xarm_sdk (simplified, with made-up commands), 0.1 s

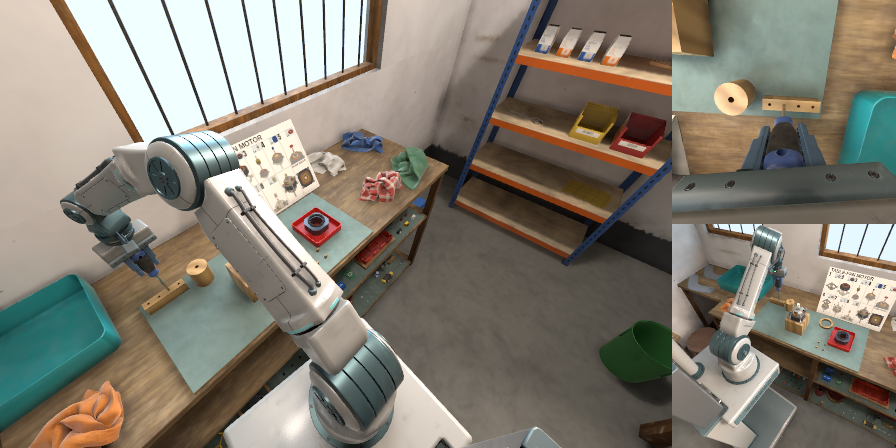R 625 223 175, -1 -1 -100, -28 96 -1, 31. Base. Camera -14 100 782, 53 -43 -73, -63 -77 0
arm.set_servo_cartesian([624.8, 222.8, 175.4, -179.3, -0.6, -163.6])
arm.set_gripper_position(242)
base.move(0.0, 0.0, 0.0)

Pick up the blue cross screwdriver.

arm.set_servo_cartesian([623.2, 219.4, 221.8, -179.6, -0.1, -141.8])
arm.set_gripper_position(165)
base.move(0.1, 0.0, 0.0)
